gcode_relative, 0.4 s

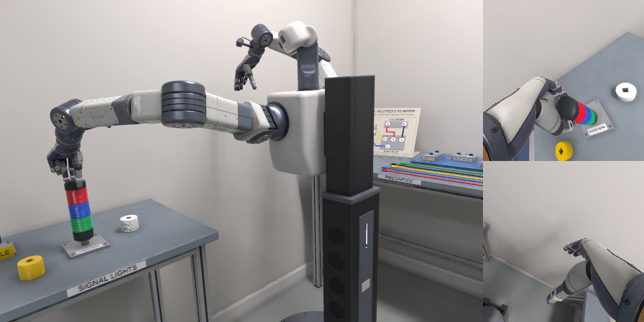R 430 -40 1260, 0 0 -100, 100 0 0, 96, tips 15 -12 123, 21 106 124, 4 106 125, -13 107 122, -28 104 102. L 334 702 1023, 0 1 -100, -100 -9 0, 49, tips 15 -13 124, 24 -77 126, 6 -77 126, -10 -42 56, -22 -41 51. Base. Camera -720 919 1261, 77 -61 -21, -63 -77 -6

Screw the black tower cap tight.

T2 G91 G1 X-0.3 Y0.3 Z0.0 A0.1 B-0.2 C-14.8 S33.5
